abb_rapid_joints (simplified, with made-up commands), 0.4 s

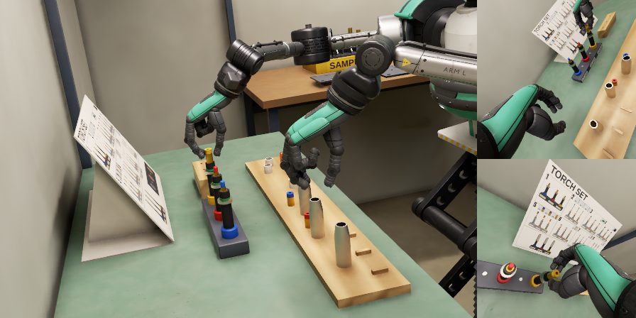R joints 95 23 -82 76 52 -84 71, 647 -87 138, -1 0 -100, 95 -32 0, 18, tips 14 30 124, 24 62 125, 7 63 125, -10 40 59, -22 41 53. L joints 86 73 -66 106 90 -67 2, 522 287 179, 0 0 -100, -87 50 0, 23, tips 15 -27 124, 24 -66 126, 7 -65 126, -10 -40 66, -21 -39 59. Torso joints 251. Base. Camera 774 1106 519, -15 -93 -32, -97 20 -12
T_ROB_R: MoveAbsJ [94.5,23.2,-81.8,76.3,51.5,-84.5,70.9], v10, fine, tool0;
T_ROB_R: g_MoveTo 18.0;
T_ROB_R: Set_thumb [14.1,29.8,124.3];
T_ROB_R: Set_index [23.8,62.4,125.0];
T_ROB_R: Set_middle [6.6,63.0,124.6];
T_ROB_R: Set_ring [-9.9,40.3,59.1];
T_ROB_R: Set_little [-22.0,41.3,53.1];
T_ROB_L: MoveAbsJ [85.8,73.4,-65.9,105.6,89.6,-67.3,1.8], v10, fine, tool0;
T_ROB_L: g_MoveTo 23.3;
T_ROB_L: Set_thumb [14.9,-27.4,124.3];
T_ROB_L: Set_index [24.1,-65.9,125.7];
T_ROB_L: Set_middle [6.6,-65.5,125.6];
T_ROB_L: Set_ring [-10.1,-40.3,66.1];
T_ROB_L: Set_little [-21.2,-38.9,59.3];
Set_torso [251.2];
Set_base [0.0,0.0,0.0];

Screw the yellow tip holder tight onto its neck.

T_ROB_R: MoveAbsJ [89.7,31.2,-73.8,74.9,73.1,-64.8,13.3], v80, fine, tool0;
T_ROB_R: g_MoveTo 17.7;
T_ROB_R: Set_thumb [14.4,29.5,124.4];
T_ROB_R: Set_index [23.8,63.0,125.7];
T_ROB_R: Set_middle [6.6,63.0,125.6];
T_ROB_R: Set_ring [-9.9,40.2,64.4];
T_ROB_R: Set_little [-20.8,39.2,59.1];
T_ROB_L: MoveAbsJ [85.8,73.4,-65.9,105.5,89.5,-67.3,1.8], v10, fine, tool0;
T_ROB_L: g_MoveTo 23.2;
T_ROB_L: Set_middle [6.7,-65.4,125.6];
T_ROB_L: Set_ring [-10.1,-40.4,66.3];
T_ROB_L: Set_little [-21.3,-39.7,58.5];
